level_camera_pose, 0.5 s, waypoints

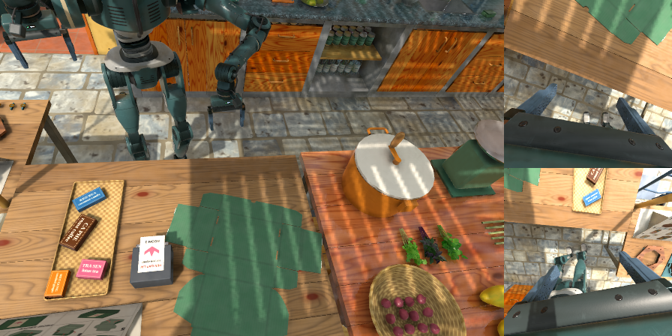R -499 553 711, 0 100 0, -90 0 -44, 110. L 3 851 798, 8 95 -29, -96 0 -28, 110. Base. Camera 1023, 10 81 57, 99 -12 0
R375638428500600500410500456110 L501713450508595471404500472110 B500500500

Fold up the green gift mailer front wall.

R370647423516599499401516506110
